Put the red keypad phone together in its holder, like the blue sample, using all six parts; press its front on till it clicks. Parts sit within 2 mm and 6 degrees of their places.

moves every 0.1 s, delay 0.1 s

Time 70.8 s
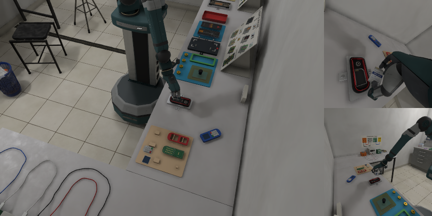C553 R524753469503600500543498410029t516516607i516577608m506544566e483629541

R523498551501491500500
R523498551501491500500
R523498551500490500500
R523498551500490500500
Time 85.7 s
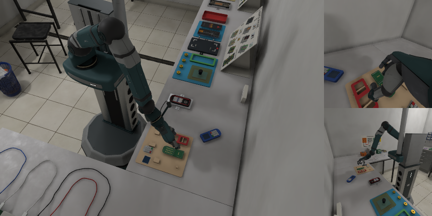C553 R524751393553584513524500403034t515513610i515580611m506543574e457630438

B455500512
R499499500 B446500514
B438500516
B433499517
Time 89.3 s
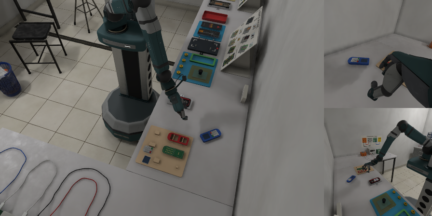C553 R535751427554584499497500400030t516516607i516578608m506543574e477635497

R471500453499508500500
R471500453499508500500
R470500453500508500500
R470499453500508500500
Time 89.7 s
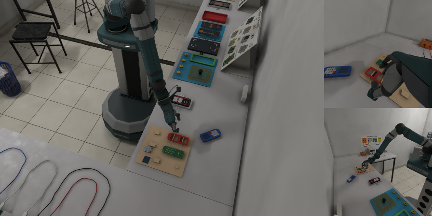C553 R525751410554584493487500401030t516516607i516578608m506543574e473638491

R471500455499507500500
R473500457499506500500
R477500464499505500500
R481499472500504500500
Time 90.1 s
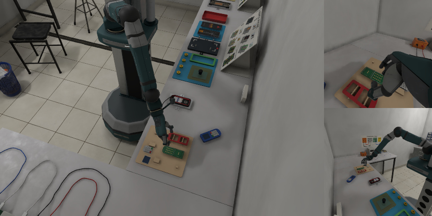C553 R515751392553584488478500402030t516516607i516578608m506543574e467645485

R488500484500503500500
hold
hold
hold
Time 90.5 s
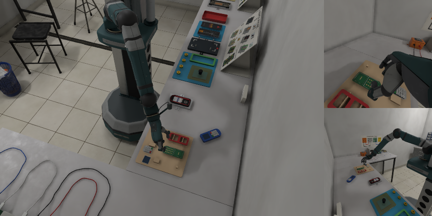C553 R511751387552584486475500403030t516516607i516578608m506543574e465649482

R508510497499499500500t500501500i500499500
R517520494499497500500
R521526493499497500500
R517525494498498499500
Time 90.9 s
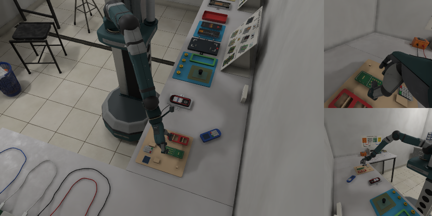C553 R517758385552584487478499403028t516517607i516577608m506543574e467656481

R510521496498499499500
R505518498
R502514499
R500510500
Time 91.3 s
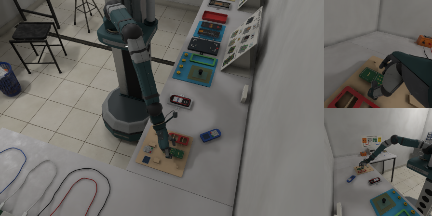C553 R519765384553584487479498402028t516517607i516577608m506543574e469663479

R500506501500500500500
hold
R500500500
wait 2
R500501500501500500500
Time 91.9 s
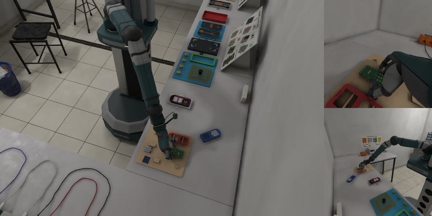C553 R520767384553584487479498402028t516517607i516577608m506543574e469666479

R500502499
R500502499
R500502499
hold
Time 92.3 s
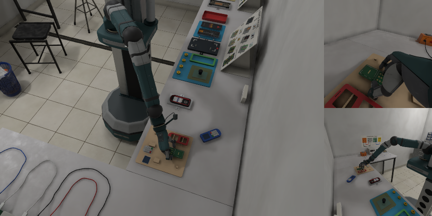C553 R520768383553584487478499402028t516517607i516577608m506543574e469667479

hold
hold
R499500501501500500500
R499501501
hold
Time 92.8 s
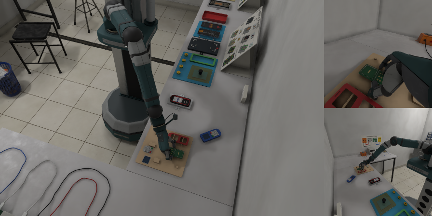C553 R520768383553584488478499402028t516517607i516577608m506543574e469667479

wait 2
Rt501506500i501495500
hold
Ri500495500
Rt499499499i500499499
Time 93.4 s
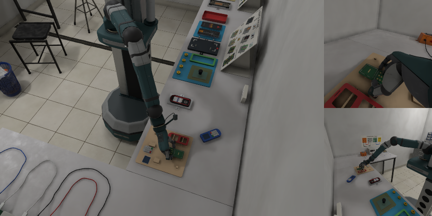C553 R519768383553584488478500402023t517520607i517574608m506543574e469667479

Rt499501499i500496499m500500498
Rm500500497
R500497500t500503499m500500497
R500493500m500500497
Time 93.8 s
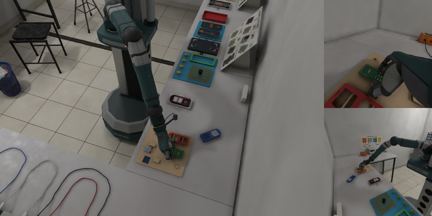C553 R519768383553584488478500402024t516519607i516573608m506544572e469667479

R500488500m500500497
R500484500m500500497
R499478502
R496473506i501496498m500501498
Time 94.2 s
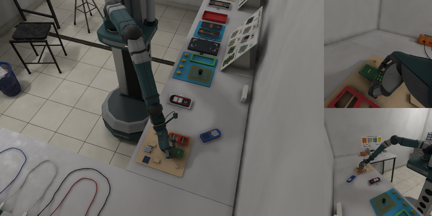C553 R520764383553584488478499402024t516520607i516573608m506544569e469664479

R488472514500501500500
R478478526500502500500
R471486536
R469491540501502501500
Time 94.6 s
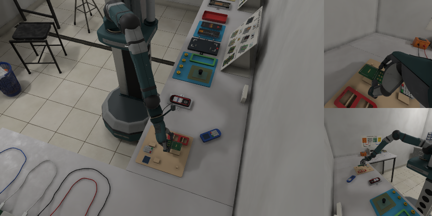C553 R515754389553584487477499403024t516520607i517573608m506545567e467650482

R471495537501502501500
R476497531
R484499521
hold
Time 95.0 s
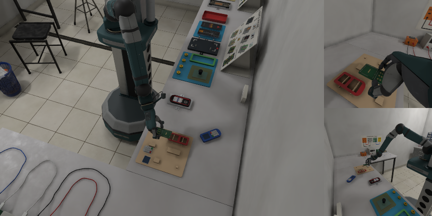C553 R503751404552584486474499403024t516520607i517573608m506545567e462637487

R499500502501500500500
hold
hold
hold
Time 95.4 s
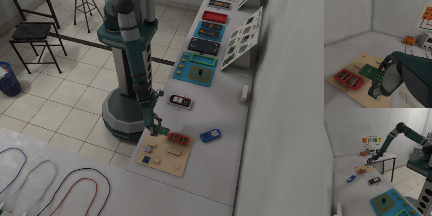C553 R501751406552584486474500403024t516520607i517573608m506545567e461636488

hold
B494500500
B483500500
B470500501
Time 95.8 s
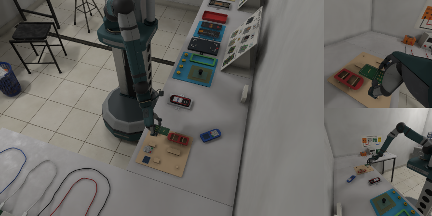C553 R501751407552584486474500403024t516520607i517573608m506545567e462636489

B459500501
B449500501
R499500501 B441500501
B435500501
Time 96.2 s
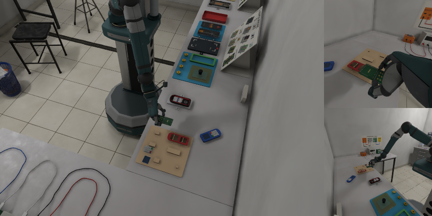C553 R508751427552584486474500403024t516520607i517573608m506545567e468636509

B431500501
B430500500
B432500500
B436500500
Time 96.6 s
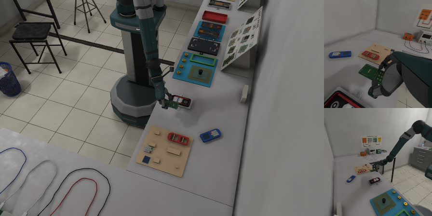C553 R516751451552584486474500403024t516520607i517573608m506545567e475636529

B442500500
B451500500
B462500500
B473500500
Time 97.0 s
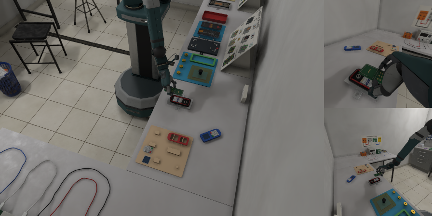C553 R522751472552584486474499403024t516520607i517573608m506545567e482636552

B485500500
hold
hold
hold
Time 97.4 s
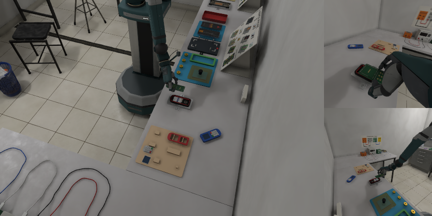C553 R524751478552584486474500403024t516520607i517573608m506545567e485636559

hold
R499499499 B500500500
R496500491500500500500
R494500483499501501500
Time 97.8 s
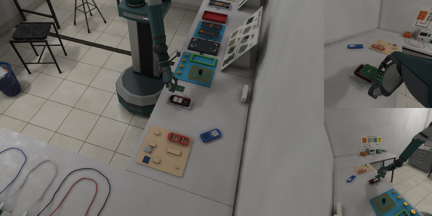C553 R524751477552585486474500403024t516520607i517573608m506545567e484636559

R492500479499501501500t501502499
R492500479499501501500
R494500486
hold
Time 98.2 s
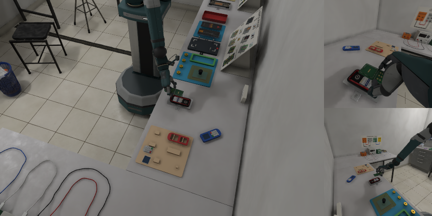C553 R521751469550585484473498404024t517519607i517573608m506545567e483639557

hold
hold
R511507498499498500500
R522515496499496500500
R526520496499496500500
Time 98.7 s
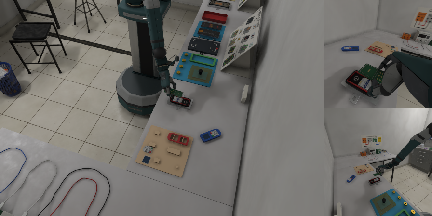C553 R522752468550585484473497404024t517519607i517573608m506545567e483640556

R521520497499497500500
R513519498
R507517499500499500500
R503514500
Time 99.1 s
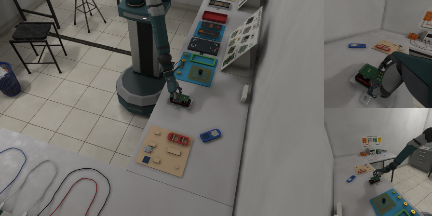C553 R531760467551585486478497403024t517519607i517573608m506545567e488649553

R501510501
R500505500
R500501500
hold
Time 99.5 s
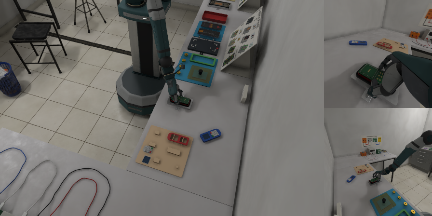C553 R532765467551585486478497402024t517519607i517573608m506545567e489653552

hold
R500500499501500500500
R500501499
R500502499501500500500
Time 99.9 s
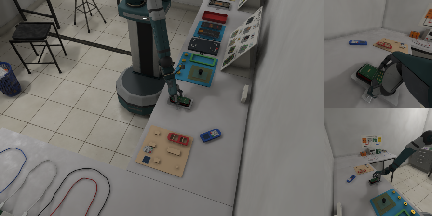C553 R532765466551585487478497402024t517519607i517573608m506545567e489653552

R500502500
R500502500
hold
hold
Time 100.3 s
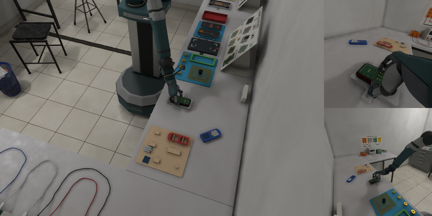C553 R532766466551585487478498402024t517519607i517573608m506545567e489653552

hold
Rt499501500i500498500
Rt499500500i500499500
Rt500498500i500502500
Rt499497500i500503500
Rt500498500m500500501
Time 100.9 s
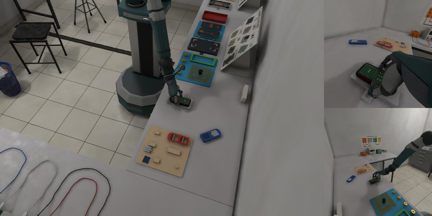C553 R532766466551585487478498402026t517518607i517574608m506545567e489654552

Rm500499504
Rm500499505
Rm500499505
Rt499500500
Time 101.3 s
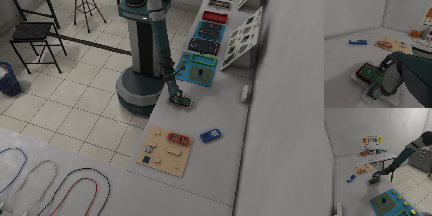C553 R532766466551585487478498402028t517517607i517576608m506544570e489654552

Rm500500502
hold
R500493500t500501500
R500481500
R500467501
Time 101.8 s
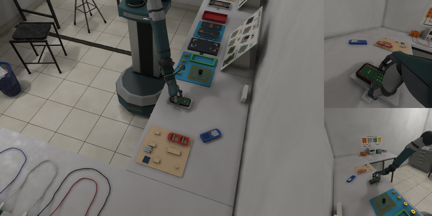C553 R532765466551585487478498402027t516517607i517576608m506543574e489653552

R500456502
R503456512500497502500
R507465528500493504500
R511479543500490506500
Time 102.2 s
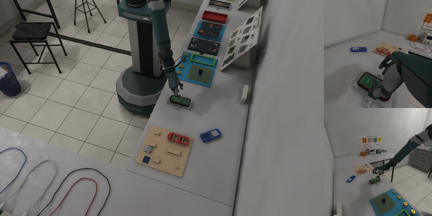C553 R532750468550586487479497402027t516518607i517576608m506543574e487641557

R512490550500488507500
R513496553499487508500
R513498553499487508500
R514499554499486507500
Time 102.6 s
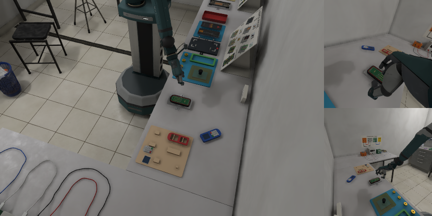C553 R536744487543590493495495400027t516518607i517576608m506543574e489628566

R515499554499486507500
R515499555499485507500
R515499555499484508500
R515499555499484508500
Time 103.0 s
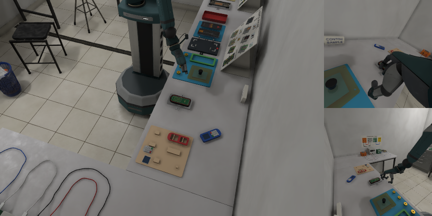C553 R540743509535594499515493401027t516518607i517576608m506543574e491621575

R515499554498484507500
R514498554498483506500
R514498554498483506500
R514499553498483506500
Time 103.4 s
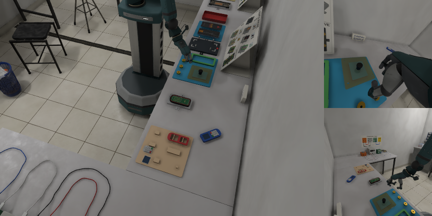C553 R544743530525597502538492408027t516518607i517576608m506543574e494615584

R514499551498483506500
R514499550498483506500
R513499549498483506500
R513499548497483505500
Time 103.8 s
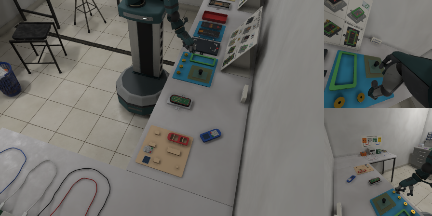C553 R549742550516599503559493419027t516518607i517576608m506543574e496611593

R513499547497483504500
R512499546497483504500
R511499546497482505500
R511499545497482504500
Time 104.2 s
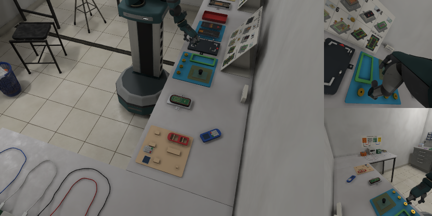C553 R552742569509600502577494436027t516518607i517576608m506543574e498609601

R511499545497483504500
R511499544498483503500
R511499544497483503500
R510499541497483503500
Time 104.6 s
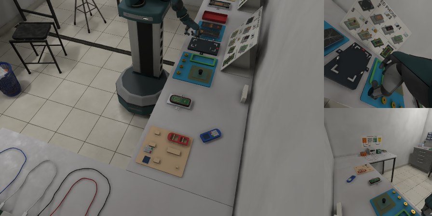C553 R556741586503600498590497457027t516518607i517576608m506543574e499607609

R509499537497485503500
R506499527499489502500
R504499515
hold
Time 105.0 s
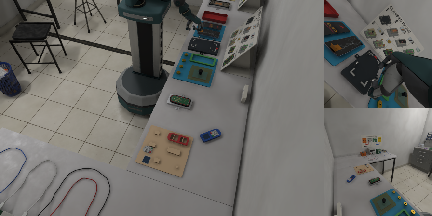C553 R559741599500600494597499477027t516518607i517576608m506543574e500606615

R501500502
R500500501500500500500
B502500500
B508500500
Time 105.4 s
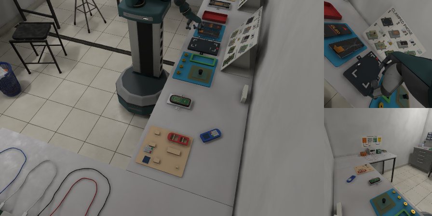C553 R559741601500600494598499478027t516518607i517576608m506543574e500606615

B517500501
B527500501
B536500501
B545500502
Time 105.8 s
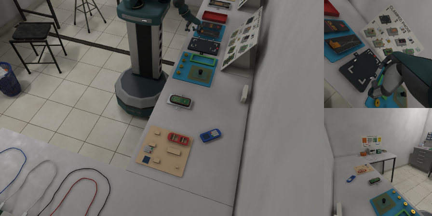C553 R557741593500600494598499478027t516518607i517576608m506543574e498606610

B552500502
B559500503
B564500503
B569500503
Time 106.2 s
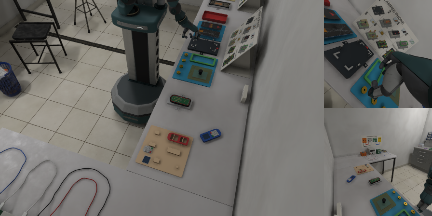C553 R550741573500600494598499479027t516518607i517576608m506543574e492606590

B572500503
B573500503
B574500504
B573500503
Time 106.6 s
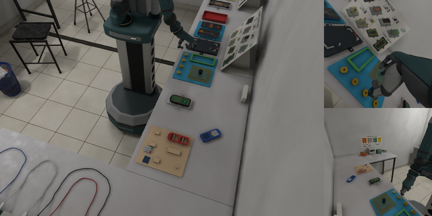C553 R542741546500600495598499480027t516518607i517576608m506543574e484606563

B572500503
B569500503
B564500503
B558500503
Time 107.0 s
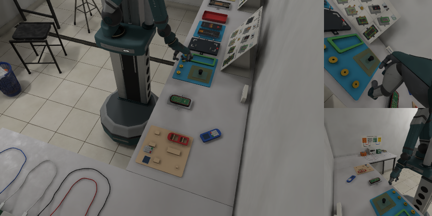C553 R534741518500600495598499480027t516518607i517576608m506543574e475606535

B551500503
B544500502
B536500502
B527500501
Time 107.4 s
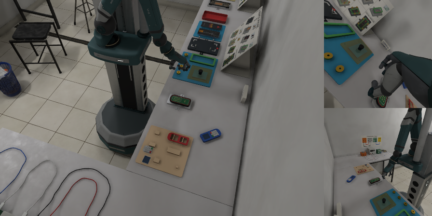C553 R529741500500600495598499481027t516518607i517576608m506543574e469606515

B517500501
B508500500
B506500499
B513500497
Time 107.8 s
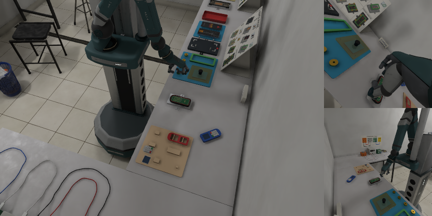C553 R527741494500600495598499481027t516518607i517576608m506543574e467606507

B524500495
B534500493
B543500492
B552500490
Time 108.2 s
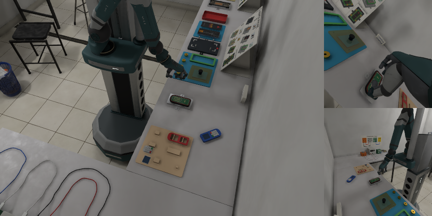C553 R523741482500600494598499480027t516518607i517576608m506543574e465606498

B559500489
B565499487
B569499486
B571499487
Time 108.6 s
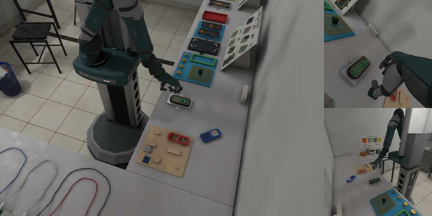C553 R513741452500600495597499476027t516518607i517576608m506543574e454606468

B573499488
B572499487
B570499488
B565500489
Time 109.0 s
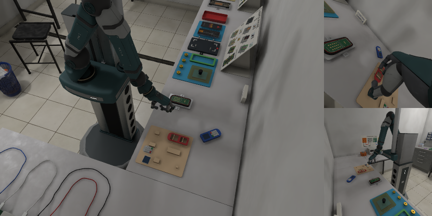C553 R503741424499600495596499473027t516518607i517576608m506543574e446606446

B560500490
B553500490
B545500490
B536500492
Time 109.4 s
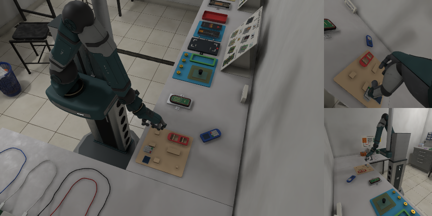C553 R493741400499600495596499470027t516518607i517576608m506543574e436606422

B526500494
B515500497
hold
hold
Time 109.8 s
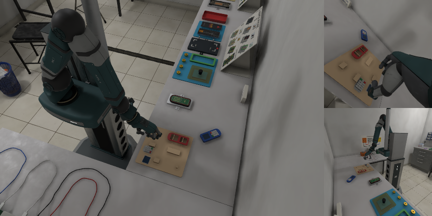C553 R489741390499600495595499469027t516518607i517576608m506543574e431606410

hold
hold
hold
hold
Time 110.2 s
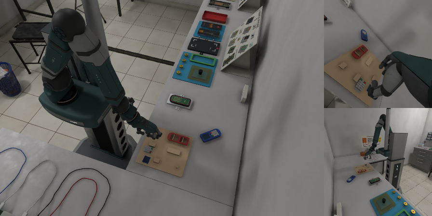C553 R489741390499600495595499469027t516518607i517576608m506543574e431606410

R498516499t500501500i500499500
R497533497t500502499i500498499
R496546495499501500500t500501500i499499500
R496547495
